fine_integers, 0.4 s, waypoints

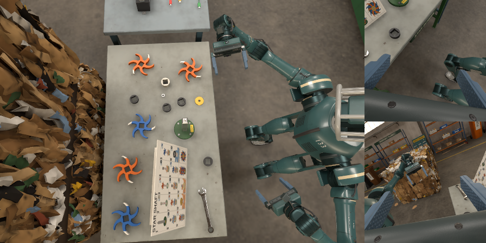R 480 -292 492, 4 100 -5, 98 -5 -20, 110. L 384 202 312, 17 -65 -74, -97 -26 1, 110. Base. Camera 765 113 1332, -6 -25 -97, -98 18 1
48039,-29176,49219,-13653,-10662,-10710,11000,38421,20218,31185,20528,-15668,7819,11000,0,0,0

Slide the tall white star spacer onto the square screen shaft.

50201,-29425,36959,-16394,-14978,-9415,11000,38422,20223,31204,20507,-15694,7800,11000,0,-1,0
